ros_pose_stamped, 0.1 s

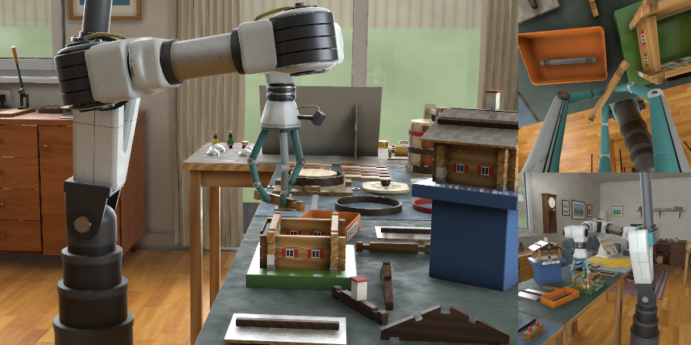R 384 49 100, 0 1 -100, -76 -65 0, 26, tips 0 -7 200, 22 13 199, -22 14 199. Base. Camera 432 -1606 425, -5 99 -16, 100 6 1
pose: {position: {x: 0.3837, y: 0.0490, z: 0.0996}, orientation: {x: -0.909, y: 0.416, z: 0.002, w: 0.004}}
gripper: {position: 0.0264}
thumb: {thumb_x: 0.0000, thumb_y: -0.0073, thumb_z: 0.2000}
index: {index_x: 0.0224, index_y: 0.0130, index_z: 0.1994}
middle: {middle_x: -0.0217, middle_y: 0.0136, middle_z: 0.1987}
base: {forward: 0.0000, left: 0.0000, turn_left: 0.000}

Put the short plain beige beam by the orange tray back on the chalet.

pose: {position: {x: 0.4013, y: 0.0110, z: 0.1176}, orientation: {x: -0.967, y: 0.256, z: 0.003, w: 0.004}}
gripper: {position: 0.0112}
thumb: {thumb_x: 0.0000, thumb_y: -0.0001, thumb_z: 0.1977}
index: {index_x: 0.0198, index_y: 0.0070, index_z: 0.1981}
middle: {middle_x: -0.0198, middle_y: 0.0087, middle_z: 0.1978}
base: {forward: 0.0000, left: 0.0002, turn_left: 0.000}
